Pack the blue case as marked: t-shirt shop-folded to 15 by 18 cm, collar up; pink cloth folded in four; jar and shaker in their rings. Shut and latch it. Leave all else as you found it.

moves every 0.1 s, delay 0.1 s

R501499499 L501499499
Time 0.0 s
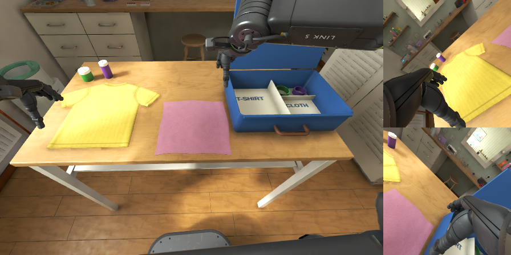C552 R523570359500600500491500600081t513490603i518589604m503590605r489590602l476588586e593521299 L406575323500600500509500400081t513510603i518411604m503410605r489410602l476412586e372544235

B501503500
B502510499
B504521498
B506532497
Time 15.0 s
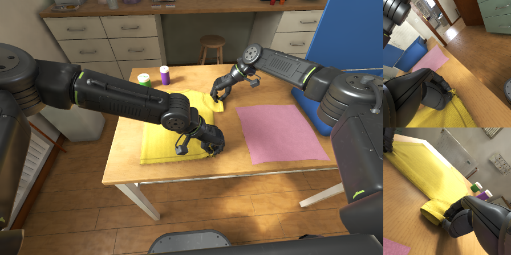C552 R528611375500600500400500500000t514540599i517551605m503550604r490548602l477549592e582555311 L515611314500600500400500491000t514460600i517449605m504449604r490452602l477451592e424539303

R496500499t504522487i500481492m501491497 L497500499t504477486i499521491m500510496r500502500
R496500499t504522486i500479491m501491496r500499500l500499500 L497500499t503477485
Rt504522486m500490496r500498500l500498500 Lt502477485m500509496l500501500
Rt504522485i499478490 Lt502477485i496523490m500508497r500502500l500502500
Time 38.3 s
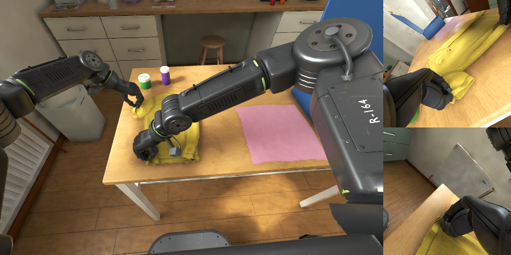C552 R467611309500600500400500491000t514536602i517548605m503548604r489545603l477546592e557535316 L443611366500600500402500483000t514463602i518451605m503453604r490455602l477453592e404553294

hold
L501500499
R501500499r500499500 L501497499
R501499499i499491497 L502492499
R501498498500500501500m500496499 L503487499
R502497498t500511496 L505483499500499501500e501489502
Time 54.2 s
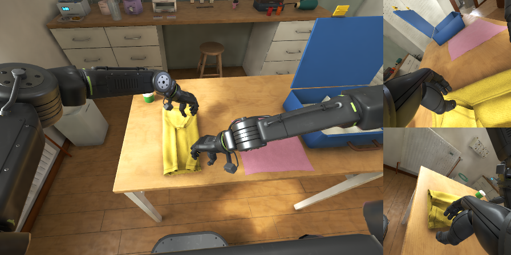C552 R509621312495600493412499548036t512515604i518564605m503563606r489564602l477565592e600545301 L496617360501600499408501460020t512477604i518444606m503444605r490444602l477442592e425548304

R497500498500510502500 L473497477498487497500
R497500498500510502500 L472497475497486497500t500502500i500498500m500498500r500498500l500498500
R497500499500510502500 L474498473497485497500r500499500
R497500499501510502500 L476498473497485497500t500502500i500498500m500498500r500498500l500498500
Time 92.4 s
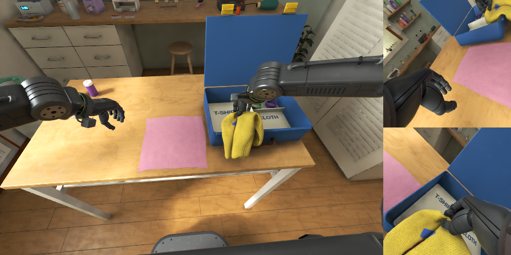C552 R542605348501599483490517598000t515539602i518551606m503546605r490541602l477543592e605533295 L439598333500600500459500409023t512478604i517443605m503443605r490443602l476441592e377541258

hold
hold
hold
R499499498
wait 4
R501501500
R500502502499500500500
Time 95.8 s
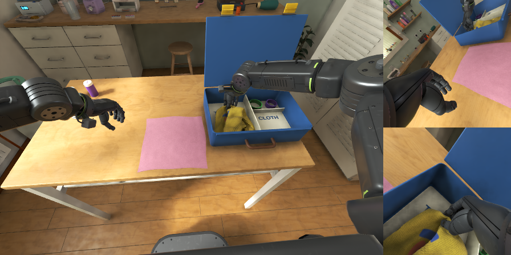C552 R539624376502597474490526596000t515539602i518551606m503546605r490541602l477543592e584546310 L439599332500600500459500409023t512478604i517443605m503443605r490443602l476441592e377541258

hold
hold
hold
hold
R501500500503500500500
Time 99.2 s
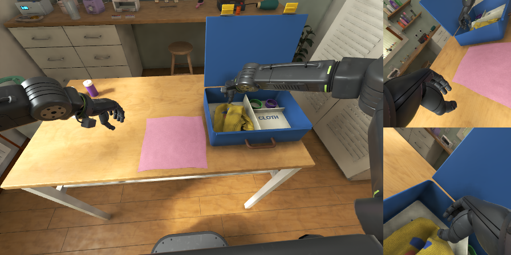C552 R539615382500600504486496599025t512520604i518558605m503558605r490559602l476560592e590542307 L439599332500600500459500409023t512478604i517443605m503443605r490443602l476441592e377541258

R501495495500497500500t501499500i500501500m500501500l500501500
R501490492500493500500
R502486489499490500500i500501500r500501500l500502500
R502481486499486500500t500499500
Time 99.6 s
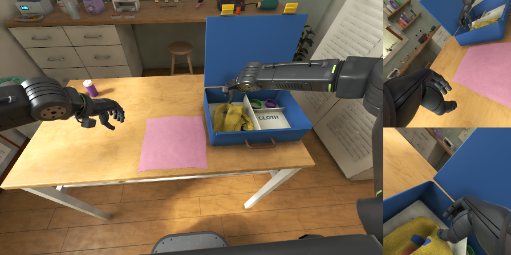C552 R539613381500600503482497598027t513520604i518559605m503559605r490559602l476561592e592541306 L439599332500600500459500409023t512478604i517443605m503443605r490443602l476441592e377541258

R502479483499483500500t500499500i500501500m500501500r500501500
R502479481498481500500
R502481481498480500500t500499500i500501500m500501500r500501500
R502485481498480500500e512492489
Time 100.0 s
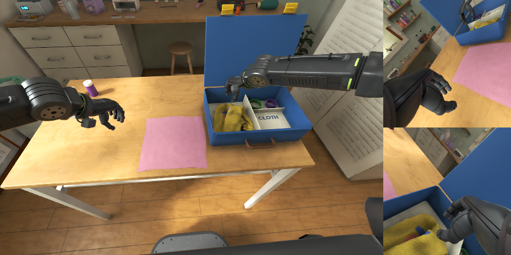C552 R539607375499600502463498593029t513519604i518560605m503560605r490560602l476562592e597538302 L439599332500600500459500409023t512478604i517443605m503443605r490443602l476441592e377541258

R501490481499480500500t500499500i500501500m500501500r500501500l500501500e511498491
R501493482499480500500e511500491
R501495482500480500500t500499500
R501496482500480500500
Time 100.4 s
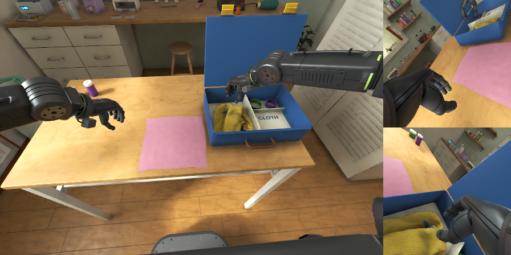C552 R540604369500600500442499582030t513518604i518561605m503561605r490561602l476563592e602537298 L439599332500600500459500409023t512478604i517443605m503443605r490443602l476441592e377541258

R501497482500480500500t500499500
R500497482500480500500
R500497482500480500500i500501500m500501500r500501500l500501500
R499497482500480500500
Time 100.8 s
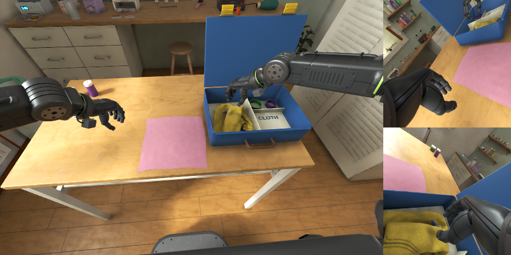C552 R540603364500600501425499566031t513517604i518561605m503561605r490562602l476563592e605539295 L439599332500600500459500409023t512478604i517443605m503443605r490443602l476441592e377541258

R499497483500479500500t500499500
R499498483500479500500
R499498483499480500500
R499499484499480500500
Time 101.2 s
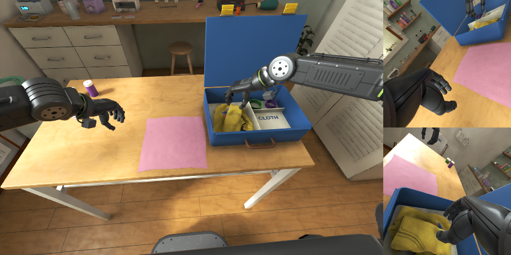C552 R540602358500600501411499546033t512517604i518562605m503562605r490562602l476564592e608542293 L439599332500600500459500409023t512478604i517443605m503443605r490443602l476441592e377541258

R498498485500481500500
R498499486500483500500e500503500
R498499488500485500500r500501500l501501500e498501502
R499500491500489500500
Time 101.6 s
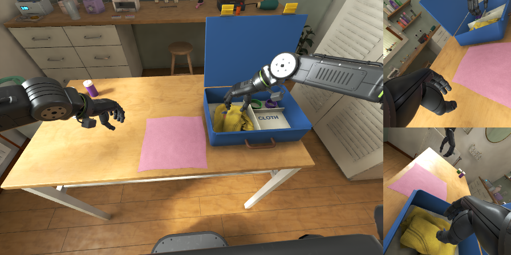C552 R539602354500600501404499527033t512516604i518562605m503562605r490562602l476564592e609544293 L439599332500600500459500409023t512478604i517443605m503443605r490443602l476441592e377541258

R499499494500492500500l500501500
R500499496
hold
hold
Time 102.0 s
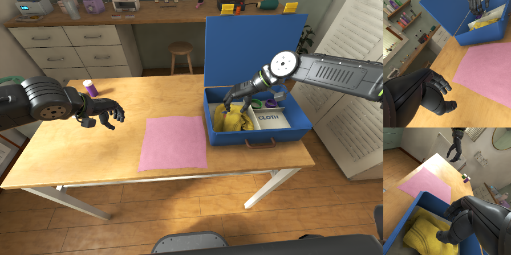C552 R539601352500600501402500518033t512516604i518562605m503562605r490563602l477565592e608544293 L439598332500600500459500409023t512478604i517443605m503443605r490443602l476441592e377541258

hold
B500499500
B500490500
B500475500
B500462501
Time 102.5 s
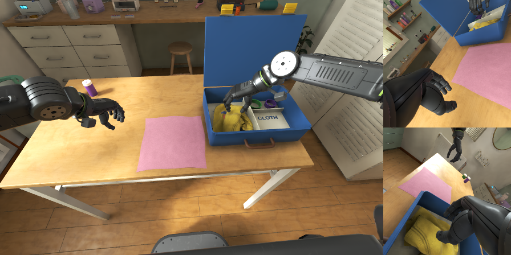C552 R540601352500600501402500518033t512516604i518562605m503562605r490563602l477565592e609544293 L439599333501600500458501409023t512478604i517443605m503443605r490443602l476441592e378541259

B500455501
B500457500
B500468500
B500485500
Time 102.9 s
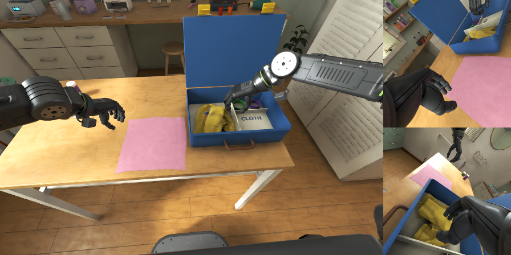C552 R538602352499600501402499518033t512516604i518562605m503562605r490563602l477565592e605544293 L438598332499600500458500409023t512478604i517443605m503443605r490443602l476441592e373541258

hold
hold
hold
hold
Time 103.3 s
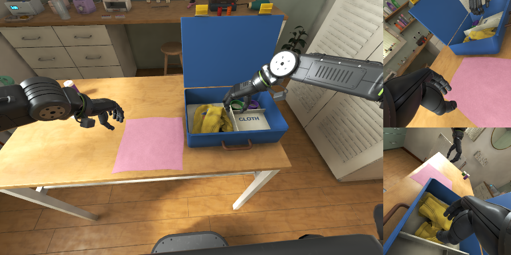C552 R539601352500600501402500518033t512516604i518562605m503562605r490563602l477565592e610544294 L439599333501600500459500409023t512478604i517443605m503443605r490443602l476441592e378541258

hold
hold
hold
hold
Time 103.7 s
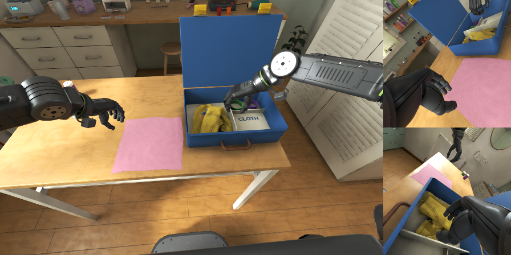C552 R539601352500600501402499518033t512516604i518562605m503562605r490563602l477565592e608544293 L439598332500600500459500409023t512478604i517443605m503443605r490443602l476441592e376541258

hold
hold
R500500500500501500500 L503499501
R500500501499502500500 L506498503500499500500i500499500r500499500l500499500
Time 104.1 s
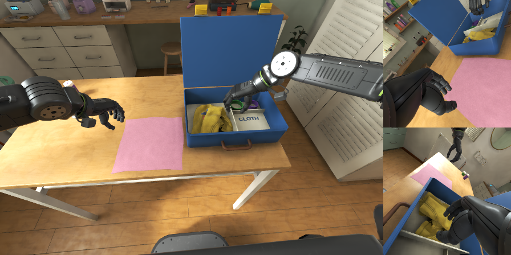C552 R539601352500600501402500518033t512516604i518562605m503562605r490563602l477565592e608544293 L439598333500600500459500409023t512478604i517443605m503443605r490443602l476441592e377541258

R499500502498505501500 L512498507500498500500
R499500504497507502500 L517497510500498500500t500501500i500499500m500499500
R499501506497509502500 L524497514500497500500
R499501507496511502500 L530496517500496500500t500502500i500499500m500499500r500499500l500499500
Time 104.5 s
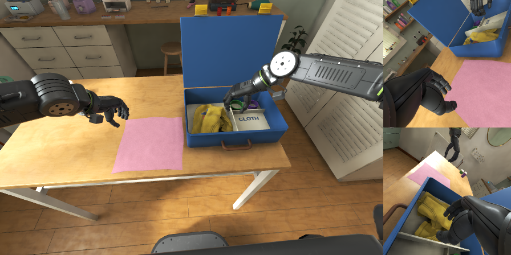C552 R539602353498600498403499524033t512516604i518562605m503562605r490563602l477565592e608544294 L443598335500600500460500408024t512479604i517442605m503442605r490442602l476440592e379540262

R499501508495513503500 L534496520500495500500
R498501509495514503500 L535496521501495500500i500499500m500499500r500499500l500498500
R498501509495514503500 L536497522501495500500i500499500r500499500e530490537
R498501509495514503500 L536497521501495500500t500501500i500499500m500498500r500499500
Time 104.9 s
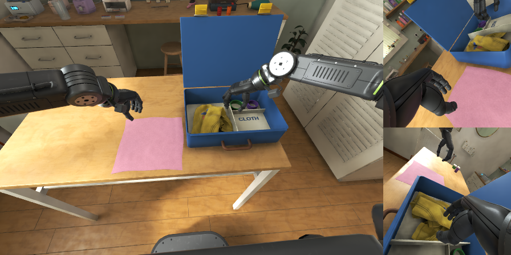C552 R538602356495600493407498538033t512516604i518562605m503562605r490563602l477565592e607545294 L454597342500600500465500406026t512480604i518441605m503441605r490441602l476439592e386537274

R498501508495514503500 L537498521501495500500i500499500r500499500
R499501508495515503500 L537498521501495500500t500502500i500499500r500499500l501499500
R498501509495514503500 L537499521500495500500i500499500r500499500
R498501509495514503500e495496504 L537499520500495500500i500499500m500499500r500499500l500499500
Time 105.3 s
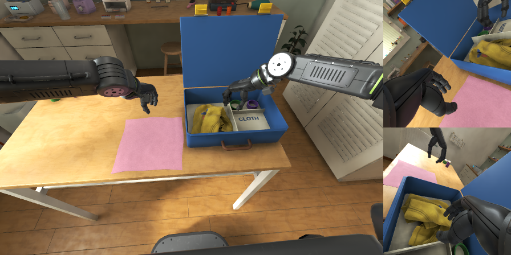C552 R537603359490599488415498553033t512516604i518562605m503562605r490563602l477565592e606544295 L466596350500600500471500404029t512481604i518440605m503440605r490439602l477438592e396535285

R498501509495514502500 L537499520499495500500
R498501509495515502500 L538500521498495500500i500499500r500499500l500499500
R498501509495515503500 L539500521498495500500e544500525
R498502508495514503500 L539501521498495500500t501501500i500499500m500499500r500499500l500499500
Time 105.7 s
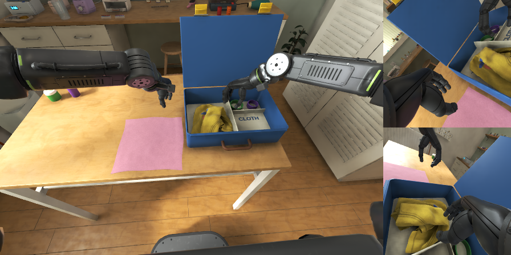C552 R536603362485597484425499566033t512516604i518562605m503562605r490563602l477565592e604543297 L478596358499600497477497403031t512482604i518439605m503439605r490438602l477437592e409534295

R498501509495514503500 L539502521498495501500
R498501508495514503500 L538503520498495501500t500501500i500499500r500499500l500499500
R498501509495514503500 L536504519498495501500t500501500
R497501508495514502500 L535505517498495500500
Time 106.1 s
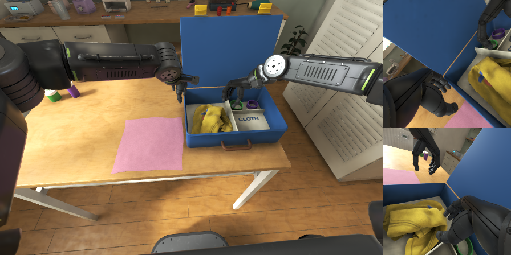C552 R535604365478596480437501578033t512516604i518562605m503562605r490563602l477565592e603543298 L491597365499600494483494402033t513483604i518438605m503438605r490437602l477436592e424536302

R497501508495514502500 L532508516498495500500
R497501508496514502500 L529512513498495500500e541512507
R498501507496512502500 L524516511499496500500
R498500505497510502500 L518518508500497500500
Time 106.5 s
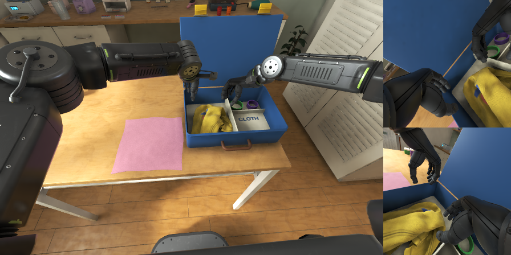C552 R534605368472594479450505587033t512516604i518562605m503562605r490563602l477565592e601541299 L502601370499600490488490401033t513484604i518438605m503438605r489437602l477436592e438539306

R498500504498507502500 L512516505500498500500
R498500502498505501500 L507512503
L504507501
R499499499 L501502500
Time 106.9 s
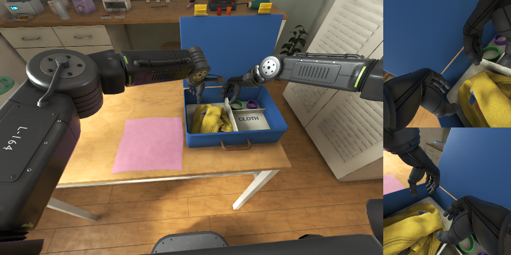C552 R534605370469592478458507590033t512516604i518562605m503562605r490563602l477565592e600541300 L507606373499599489491489401033t513484604i518438605m503438605r489437602l477436592e446543307

hold
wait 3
L498499498
R498499499 L497499498
hold
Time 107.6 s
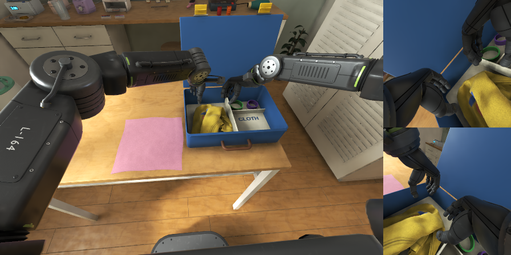C552 R534605370469592478458507591033t512516604i518562605m503562605r490563602l477565592e599541300 L507606373499599490491490401033t513484604i518438605m503438605r489437602l477436592e447544307

hold
hold
hold
R498499499500501499500 L494498498
R497499499500502498500 L489497498500501500500
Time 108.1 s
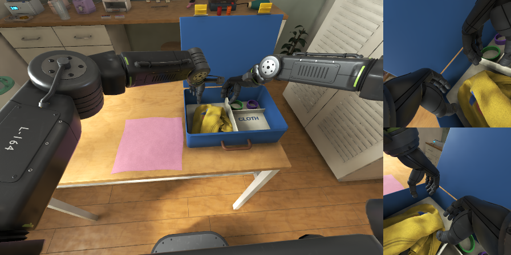C552 R534605370469592478458507591033t512516604i518562605m503562605r490563602l477565592e599541300 L507606373499599490491490401033t513484604i518438605m503438605r489437602l477436592e446544307

R495500500500504496500 L482495498500502500500
R494501500500507495500 L477493497500503500500
R493502501500509493500e487488507 L474492497
R492503502501510492500t500499500i500501500m500501500e486491508 L473492497500503500500
